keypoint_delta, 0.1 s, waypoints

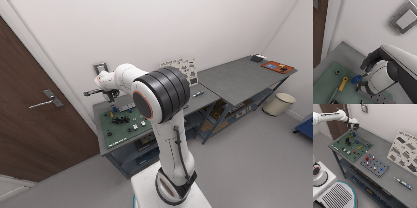R -334 546 566, 0 100 0, -46 1 89, 40, tips 21 36 177, 34 97 178, 9 98 178, -14 57 94, -30 55 84. Base. Head -28 45. Camera 657, 0 70 71, 100 0 0

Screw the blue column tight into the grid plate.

R500499500498501504503501496t500500499i500501500m500500501r500500500l500501499 B500500501 E500500
